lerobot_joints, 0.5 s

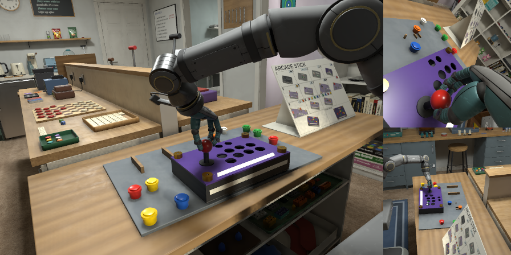R joints -32 36 4 70 -34 92 122, 488 180 120, 0 0 -100, 15 -99 0, 29, tips 9 18 104, 21 59 105, 5 60 105. Torso joints 447. Base. Camera 1 497 358, 82 -47 -31, -51 -86 -6
{"j1.pos": -32.4, "j2.pos": 36.5, "j3.pos": 4.1, "j4.pos": 70.2, "j5.pos": -34.5, "j6.pos": 92.4, "j7.pos": 122.2, "grip.pos": 36, "thumb_x.pos": 8.9, "thumb_y.pos": 17.7, "thumb_z.pos": 104.3, "index_x.pos": 21.4, "index_y.pos": 58.7, "index_z.pos": 105.4, "middle_x.pos": 5.2, "middle_y.pos": 59.6, "middle_z.pos": 105.2, "t1.pos": 447.0, "forward.pos": 0.0, "left.pos": 0.0, "turn_left.pos": 0.0}

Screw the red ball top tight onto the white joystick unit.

{"j1.pos": -32.5, "j2.pos": 36.7, "j3.pos": 4.0, "j4.pos": 70.2, "j5.pos": -34.3, "j6.pos": 92.6, "j7.pos": 122.8, "grip.pos": 55, "thumb_x.pos": 11.8, "thumb_y.pos": 10.7, "thumb_z.pos": 104.3, "index_x.pos": 20.4, "index_y.pos": 67.9, "index_z.pos": 105.4, "middle_x.pos": 5.2, "middle_y.pos": 67.0, "middle_z.pos": 105.2, "t1.pos": 447.0, "forward.pos": 0.0, "left.pos": -0.1, "turn_left.pos": 0.0}
